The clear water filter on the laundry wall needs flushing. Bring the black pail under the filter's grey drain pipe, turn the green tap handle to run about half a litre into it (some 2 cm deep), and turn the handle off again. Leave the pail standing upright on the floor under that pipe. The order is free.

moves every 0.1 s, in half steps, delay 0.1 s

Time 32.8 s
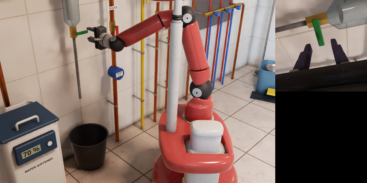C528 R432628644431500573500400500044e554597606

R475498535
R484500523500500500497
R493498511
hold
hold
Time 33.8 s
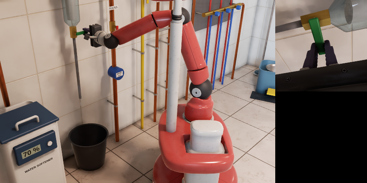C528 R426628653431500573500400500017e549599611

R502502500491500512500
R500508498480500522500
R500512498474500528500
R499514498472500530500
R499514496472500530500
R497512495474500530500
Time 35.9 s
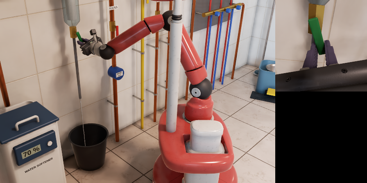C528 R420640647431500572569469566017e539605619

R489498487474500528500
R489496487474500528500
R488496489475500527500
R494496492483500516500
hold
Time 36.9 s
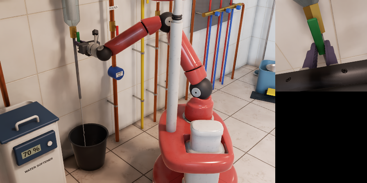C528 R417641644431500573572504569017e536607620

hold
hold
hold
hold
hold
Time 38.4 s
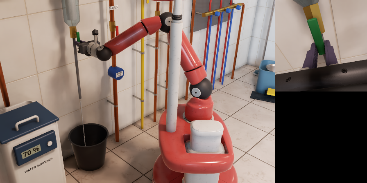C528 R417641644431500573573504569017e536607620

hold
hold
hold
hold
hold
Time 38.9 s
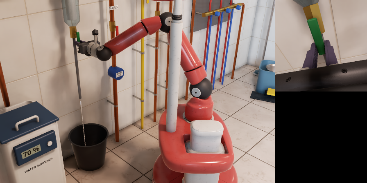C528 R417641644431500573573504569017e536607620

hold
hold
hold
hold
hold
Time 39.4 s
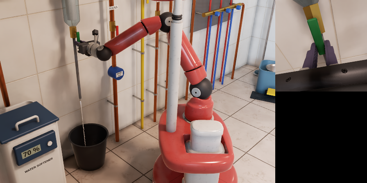C528 R417641644431500573573504569017e536607620

hold
hold
hold
hold
hold
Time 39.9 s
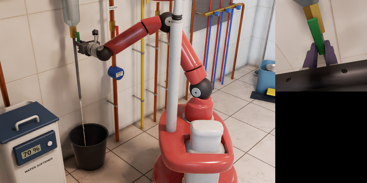C528 R417641644431500573573504569017e536607620

hold
hold
hold
hold
hold
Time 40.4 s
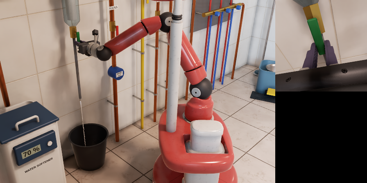C528 R417641644431500573573504569017e536607620

hold
hold
hold
hold
hold
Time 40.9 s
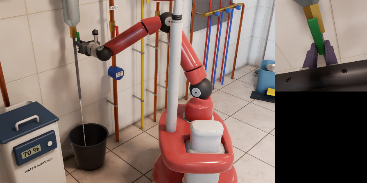C528 R417641644431500573573504569017e536607620

hold
hold
hold
hold
hold
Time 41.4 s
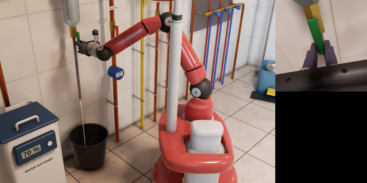C528 R417641644431500573573504569017e536607620

hold
hold
hold
hold
hold
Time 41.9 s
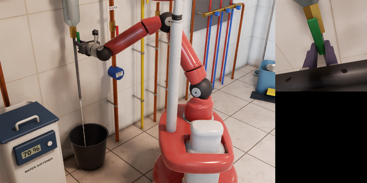C528 R417641644431500573573504569017e536607620

hold
hold
hold
hold
hold
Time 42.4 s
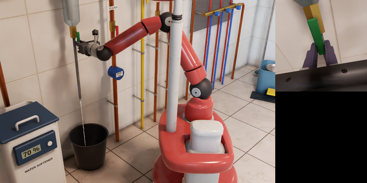C528 R417641644431500573573504569017e536607620

hold
hold
hold
hold
hold
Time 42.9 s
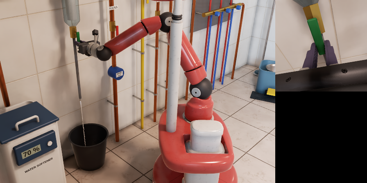C528 R417641644431500573573504569017e536607620

hold
hold
hold
hold
hold
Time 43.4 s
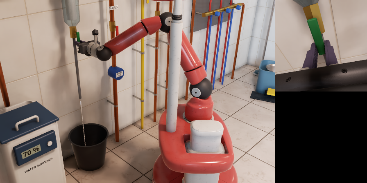C528 R417641644431500573573504569017e536607620

hold
hold
hold
hold
hold
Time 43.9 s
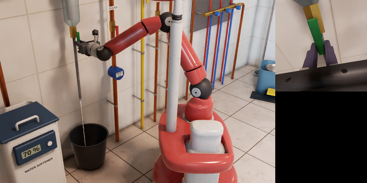C528 R417641644431500573573504569017e536607620

hold
hold
hold
hold
hold
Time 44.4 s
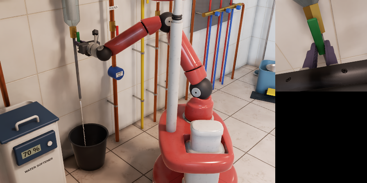C528 R417641644431500573573504569017e536607620

hold
hold
hold
hold
hold
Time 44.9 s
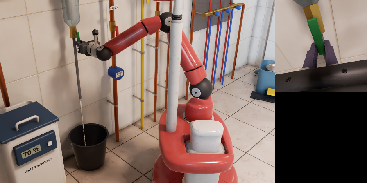C528 R417641644431500573573504569017e536607621

hold
hold
hold
hold
hold
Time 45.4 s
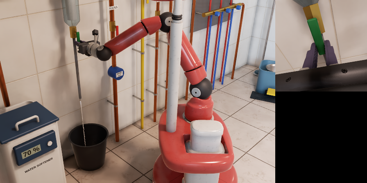C528 R417641644431500573573504569017e536607621

hold
hold
hold
hold
hold
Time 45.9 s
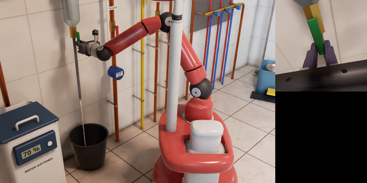C528 R417641644431500573573504569017e536607621

hold
hold
hold
hold
hold
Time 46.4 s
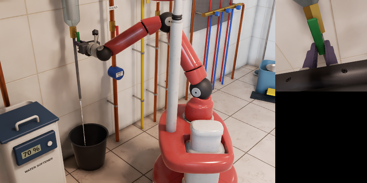C528 R417641644431500573573504569017e536607621

R502496500508500494500
R507496504519500482500
R512496509525500475500
R514494512529500468500
R514492512531500469500
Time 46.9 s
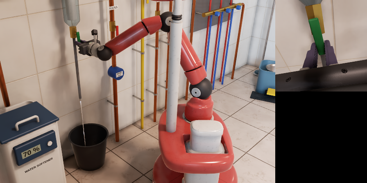C528 R418640645431500572572490569017e537606620

R514492512528500470500
R514490512528500470500
R514488510528500470500
R514488510528500470500
R512486509528500470500
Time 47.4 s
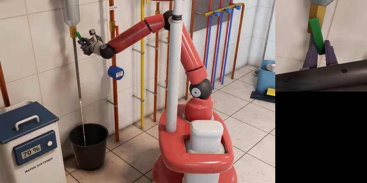C528 R421639648431500573564454561017e541604617

R512486509528500470500
R510484509528500472500
R510484509528500472500
R511482507528500472500
R509482506528500472500
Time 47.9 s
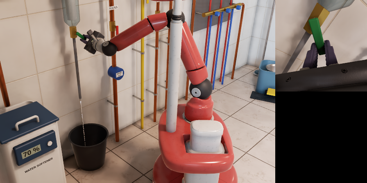C528 R424636650431500573548425545017e544602615

R509482506528500472500
R507480506528500472500
R507480504528500472500
R505480503528500472500
R505480503526500472500
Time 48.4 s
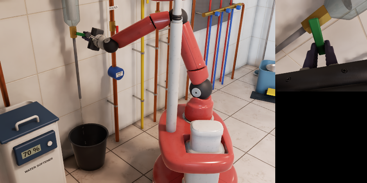C528 R425632652431500573525406523017e547600613

R504480501526500472500
R504478501528500472500
R502478500528498472500
R502480499525498473500
R502484500517500484500
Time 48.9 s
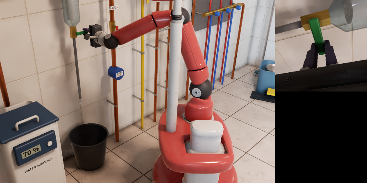C528 R426628653431500573499400499017e549599611

hold
hold
R502484500507500496526
hold
hold
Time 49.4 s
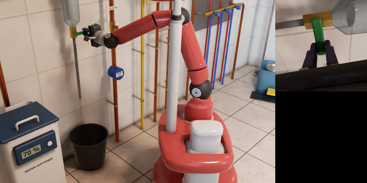C528 R426628652431501573493400495018e549599611

hold
hold
R511504488500500500500
R530502471497500503513
R547500452495500505500
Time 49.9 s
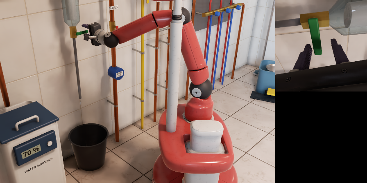C528 R427626652431500573492401492044e550599610

R559502439494500507535
R565504432494500507500
R567504431492500506539
R557502440492500506500
R544502456495500505500
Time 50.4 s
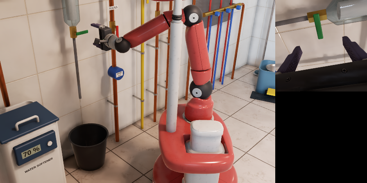C528 R442627635431500572497400497100e563594600

R525502475
R511500490
hold
hold
hold
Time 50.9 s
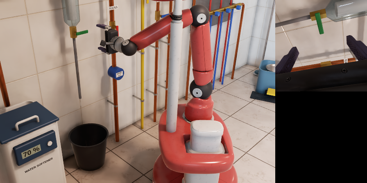C528 R448628629431500572500400500110e569593597

hold
hold
hold
hold
hold
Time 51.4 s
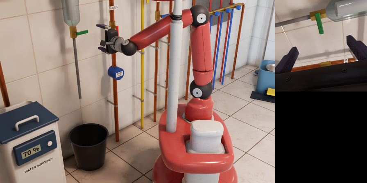C528 R448628629431500572499400500110e569593597

hold
hold
hold
hold
hold
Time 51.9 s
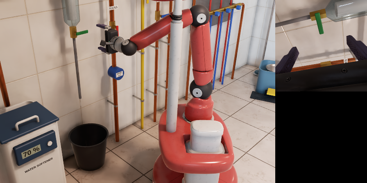C528 R448628629431500572499400500110e569593597

hold
hold
hold
hold
hold
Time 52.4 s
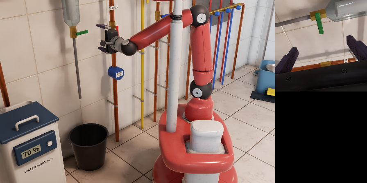C528 R448628629431500572499400500110e569593597

done
